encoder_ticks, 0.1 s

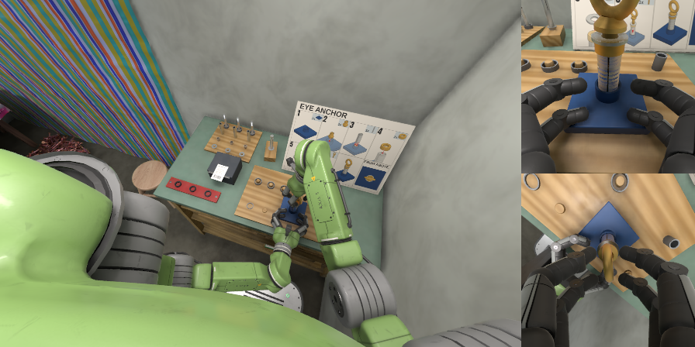R joints -29 -26 83 46 133 129 -155, 425 -8 164, 0 -1 -100, 74 -67 1, 25, tips 18 -20 147, 18 21 147, -18 20 147, -18 -20 147. L joints -69 -26 23 70 -61 -76 -140, 402 -8 51, 96 0 -28, 0 -100 0, 43, tips 18 30 131, 18 -29 130, -18 -29 130, -18 30 131. Torso joints 808. Base. Camera 95 22 839, 48 16 -86, 32 -95 0
1717,1753,2993,2569,3564,3516,280,25,18,-20,147,18,21,147,-18,20,147,-18,-20,147,1266,1751,2310,2845,1352,1182,454,43,18,30,131,18,-29,130,-18,-29,130,-18,30,131,808,0,0,2048

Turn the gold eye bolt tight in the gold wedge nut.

1720,1752,2993,2567,3574,3509,255,25,18,-20,147,18,20,147,-18,20,147,-18,-21,147,1266,1753,2308,2842,1351,1183,457,43,18,29,131,18,-29,130,-18,-30,131,-18,31,131,808,0,0,2048
